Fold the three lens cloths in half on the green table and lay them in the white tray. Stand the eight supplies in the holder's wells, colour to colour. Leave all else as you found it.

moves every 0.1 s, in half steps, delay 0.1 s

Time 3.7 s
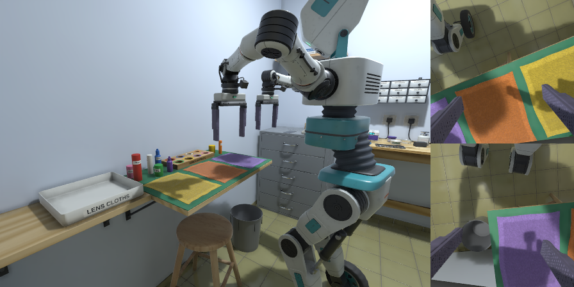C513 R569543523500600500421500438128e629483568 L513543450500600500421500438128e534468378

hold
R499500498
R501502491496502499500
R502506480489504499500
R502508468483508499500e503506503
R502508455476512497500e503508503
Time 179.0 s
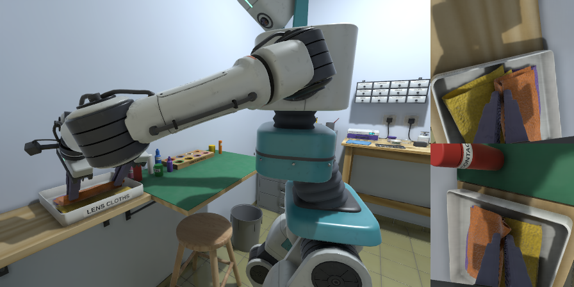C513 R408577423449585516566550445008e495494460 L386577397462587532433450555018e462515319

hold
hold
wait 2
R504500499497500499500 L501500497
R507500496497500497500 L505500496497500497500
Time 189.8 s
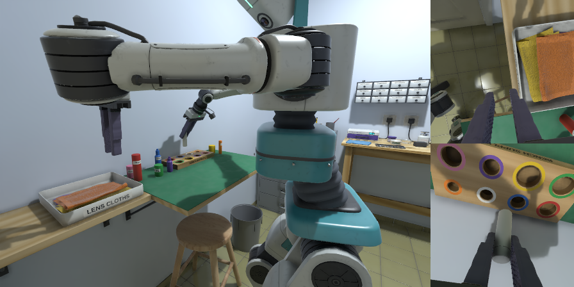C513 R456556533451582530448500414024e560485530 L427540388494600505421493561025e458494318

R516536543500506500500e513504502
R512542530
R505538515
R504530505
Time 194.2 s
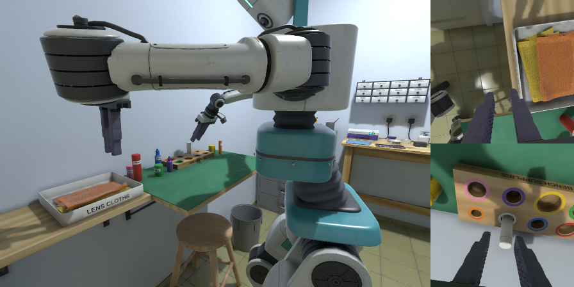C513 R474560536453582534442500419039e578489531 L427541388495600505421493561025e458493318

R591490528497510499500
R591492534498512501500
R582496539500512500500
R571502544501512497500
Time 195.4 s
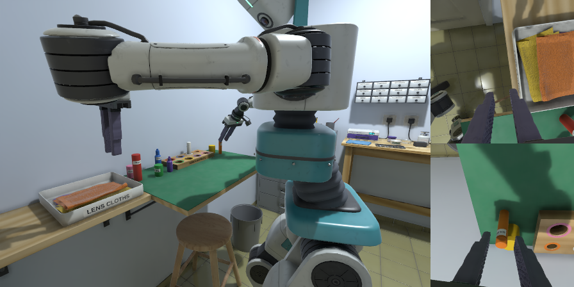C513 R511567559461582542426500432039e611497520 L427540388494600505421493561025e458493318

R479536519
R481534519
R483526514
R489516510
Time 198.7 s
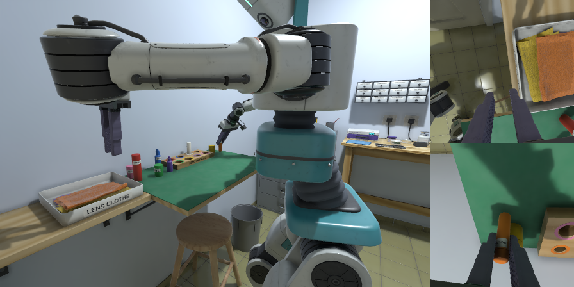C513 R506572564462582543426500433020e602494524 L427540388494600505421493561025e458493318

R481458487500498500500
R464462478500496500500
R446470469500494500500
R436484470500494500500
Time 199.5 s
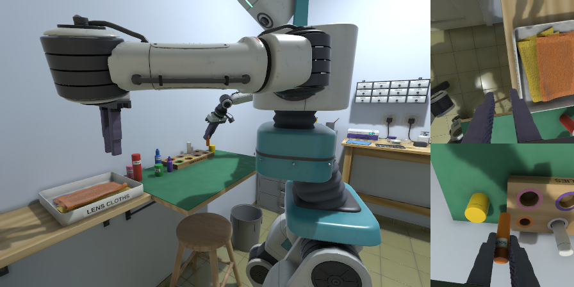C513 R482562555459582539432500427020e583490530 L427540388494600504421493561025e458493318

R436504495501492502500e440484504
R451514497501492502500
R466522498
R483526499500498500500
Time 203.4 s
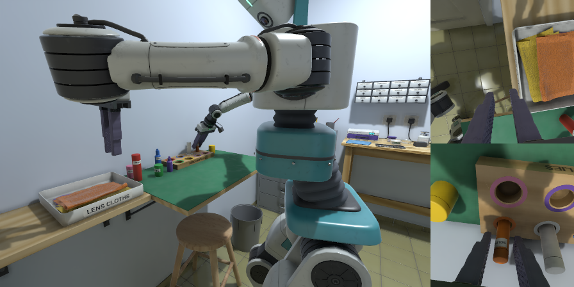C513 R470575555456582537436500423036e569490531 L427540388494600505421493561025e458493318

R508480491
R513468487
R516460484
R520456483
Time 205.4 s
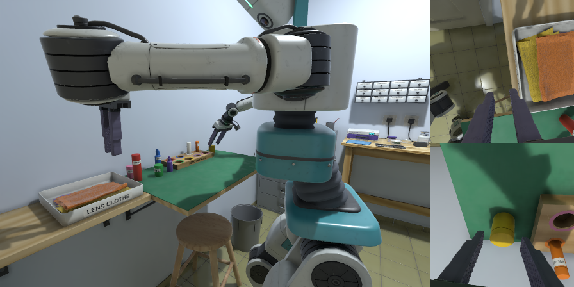C513 R496575567460582541429500430060e592492528 L427540388494600505421493561025e458493318

R487524513
R490516507
R493510504
hold
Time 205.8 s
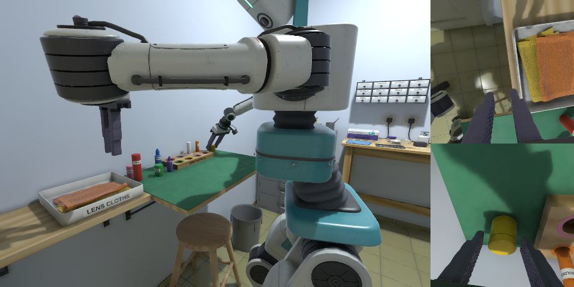C513 R493581569460582541429500430060e586492529 L427540388494600505421493561025e458493318

hold
hold
R501500502500502500496
hold
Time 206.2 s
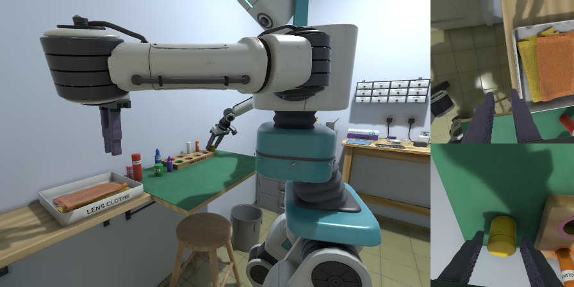C513 R493581570460582541428500430060e586492529 L427540388494600505421493561025e458493318

R500500500
hold
hold
R500500500500498500496
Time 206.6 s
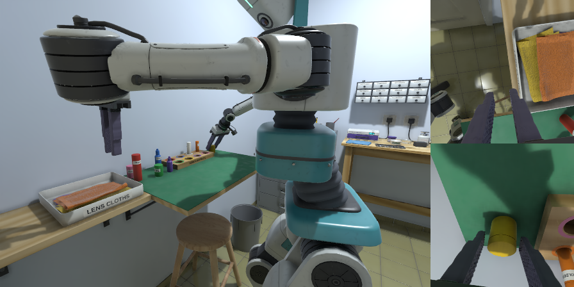C513 R493581570460582541428500431056e586492529 L427540388494600505421493561025e458493318

hold
R500500500500500500496
hold
R500500500500500500496
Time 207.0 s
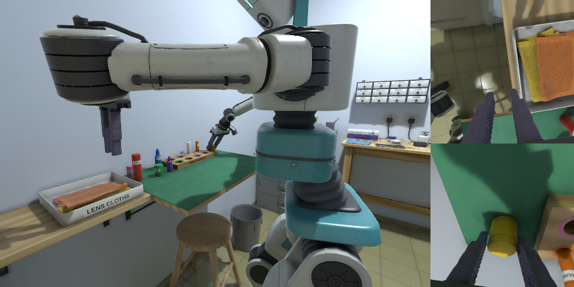C513 R493581570460582541428500430048e586492529 L427540388494600505421493561025e458493318

hold
R500500500500500500496
hold
R500500500500500500496
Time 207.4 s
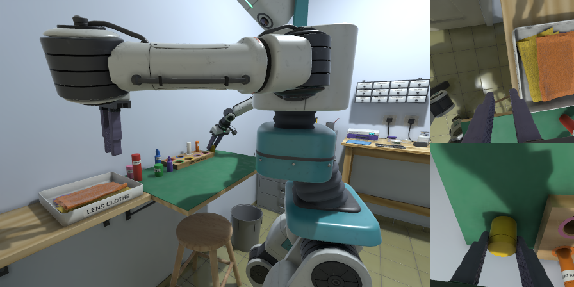C513 R493581570460582541429500430042e586492529 L427540388494600505421493561025e458493318

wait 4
R500490500
R501480497
R503468497
R504462492
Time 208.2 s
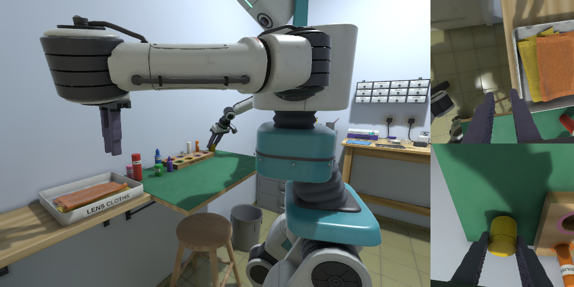C513 R493578569460582541428500430042e587492529 L427540388494600505421493561025e458493318

R503460484500498500500
R505462469500496500500
R497466451500494500500
R487472435500494500500
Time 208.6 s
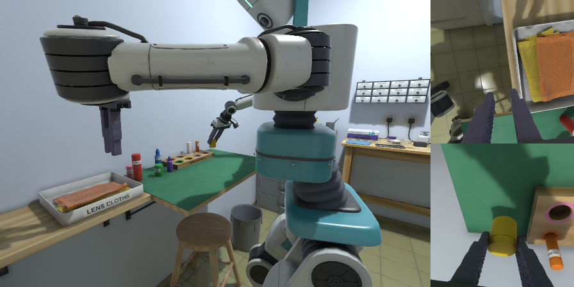C513 R494570564459582540430500429042e592492528 L427540388494600505421493561025e458493318

R474484431500494500500
R463494432500492500500
R452500429500490500500
R444500423500490500500
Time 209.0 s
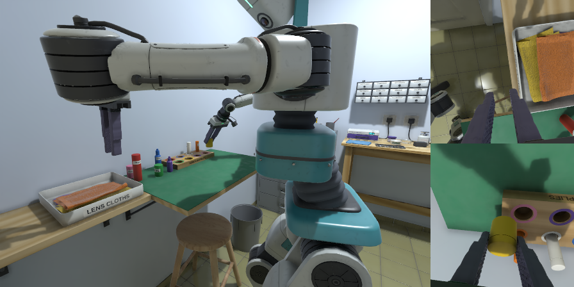C513 R488566549457582538434500425042e590492529 L427540388494600505421493561025e458493318

R441500420500488500500
R440500418498488501500
R441500422498490501500e427486502
R446500429500490500500e427486500
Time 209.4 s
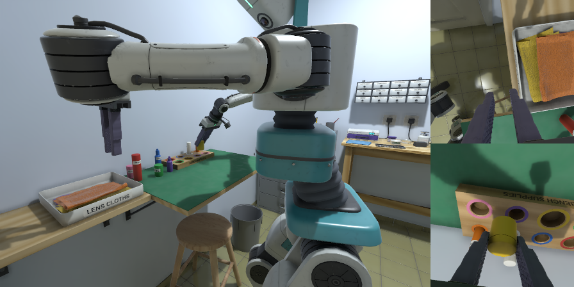C513 R473567530454582534441500419042e572489531 L427540388494600504421493561025e458493318

R451502440500490500500e434490496
R456508447498492501500
R461512458498494501500
R469520468500494500500
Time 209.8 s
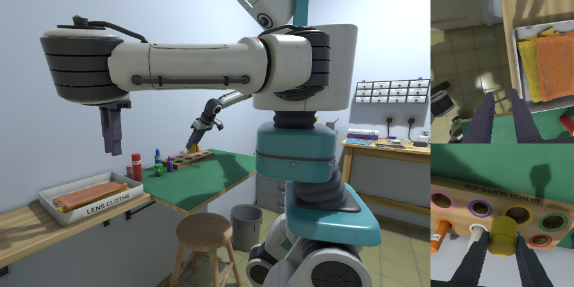C513 R465568519452582531445500416042e562488530 L427541388494600504421493561025e458493318

R482522483
R494518494
R499514498
R501510502
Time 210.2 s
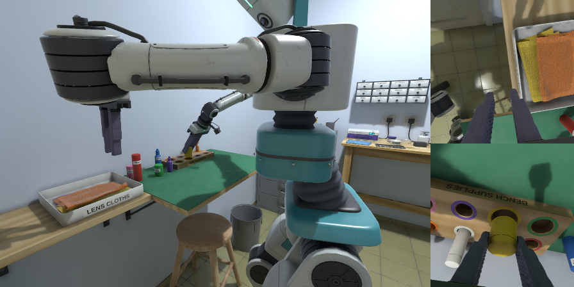C513 R461572515451582530447500415042e555489529 L427540388494600505421493561025e458493318

R501506502
hold
R500500500
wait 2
R500500500
R500502500
R500506500
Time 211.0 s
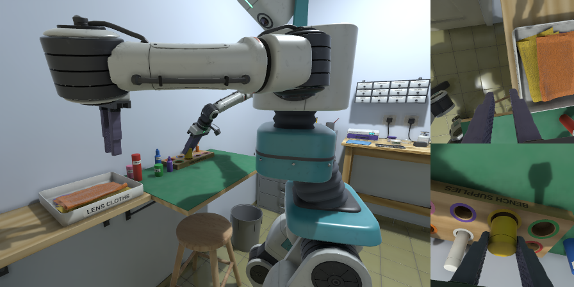C513 R461573516451582530447500415042e555490529 L427540388494600505421493561025e458493318

R502510499
R502516499
R500518500
R500518500
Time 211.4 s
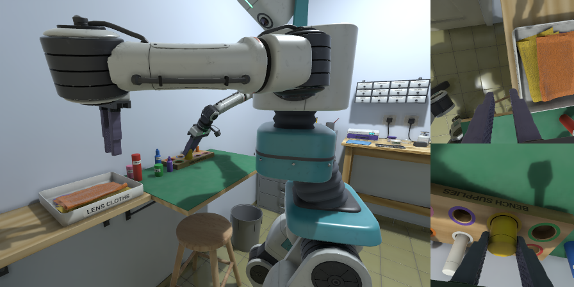C513 R461576516452582530447500415042e555491529 L427540388494600505421493561025e458493318

R499516498
R499512498
R500508500
hold
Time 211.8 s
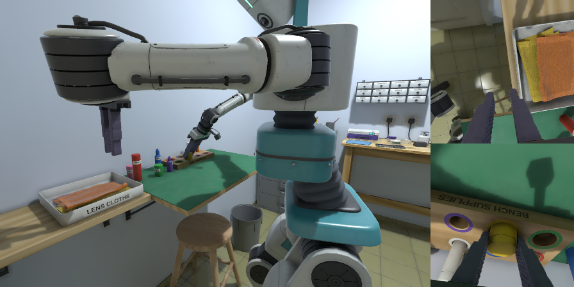C513 R461579515451582530447500415042e554492529 L427540388494600505421493561025e458493318

hold
hold
R500500500500500500514
hold
hold
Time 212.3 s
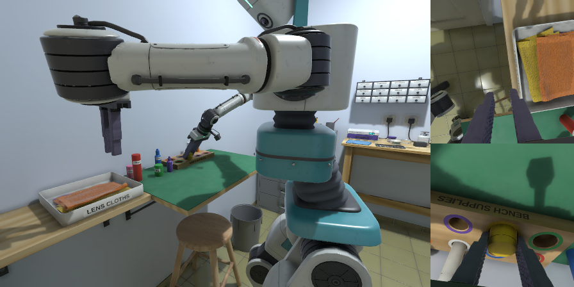C513 R461579516451582530447500415043e554492529 L427540388494600505421493561025e458493318

hold
hold
hold
R505494496
R511484494
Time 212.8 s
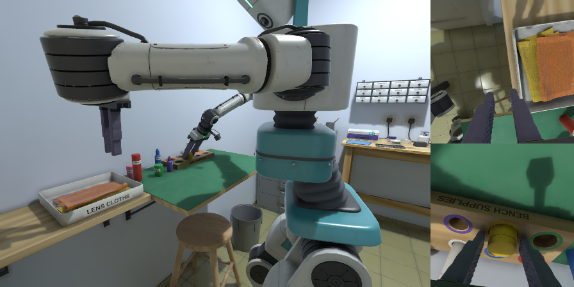C513 R461579515451582530447500415056e554492529 L427540388494600505421493561025e458493318

R518472490
R521466487
R517462488e518482503 Le500502500
R509458489500498500500
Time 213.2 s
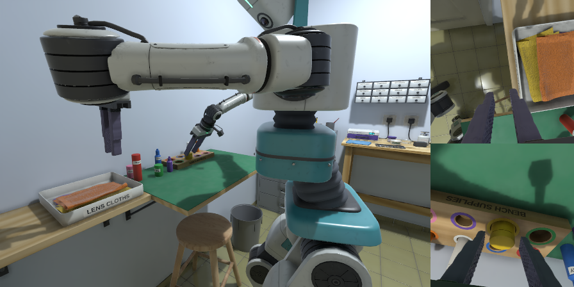C513 R465573513451582530447500415056e557491529 L427540388494600505421493561025e458493318

R491456478500496500500
R473456462500494500500
R456458447500492500500
R446464437500492500500
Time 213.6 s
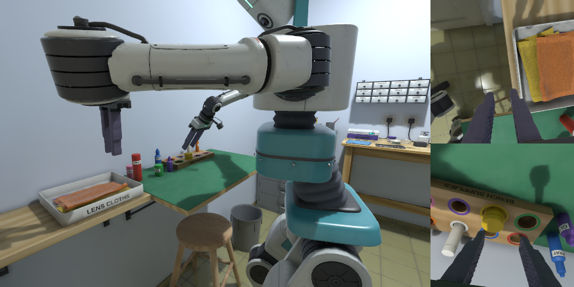C513 R462564507450582528450500413056e556487529 L427540388494600505421493561025e458494318

R444472436500494500500e428480477
R448484441500494500500e431484474
R448498449500492500500e439492473
R445512459500494500500
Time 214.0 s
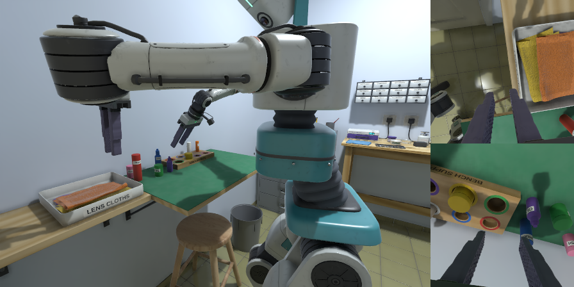C513 R450558494449582526455500411056e541484524 L427540388494600505421493561025e458493318

R441522466500494500500
R443528474
R452530488500496500500
R461532498500496500500
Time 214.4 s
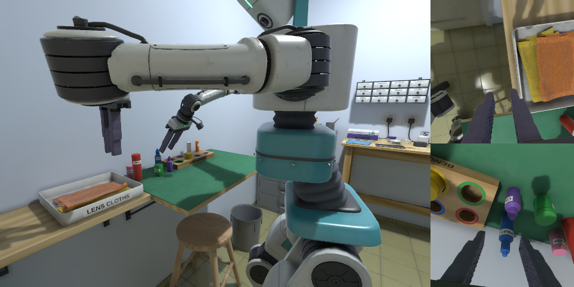C513 R437564487448582524458501409056e527486516 L427540388494600505421493561025e458494318

R468532504
R473532509
R476536510e486516490
R476538512e486514488
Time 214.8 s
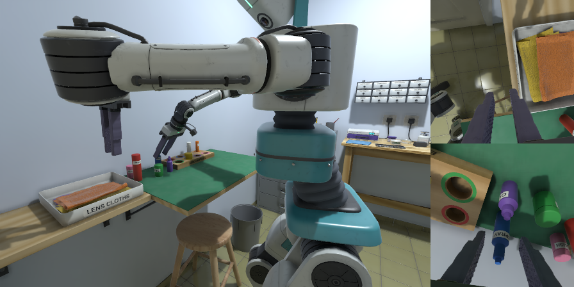C513 R431571488448582524459501409056e524490514 L427540388494600505421493561025e458494318

R480536511
R484530509
R488522508
R493514504
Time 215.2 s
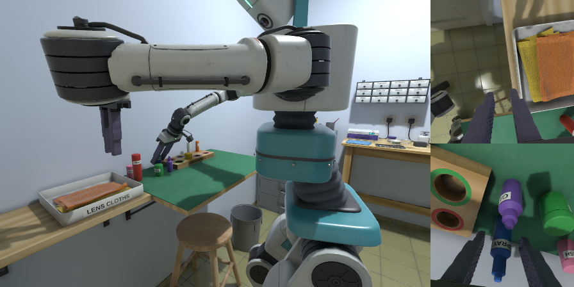C513 R427579490448582524459500409056e520494511 L427540388494600505421493561025e458494318

R497508503
hold
hold
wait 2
R500500500500500500496
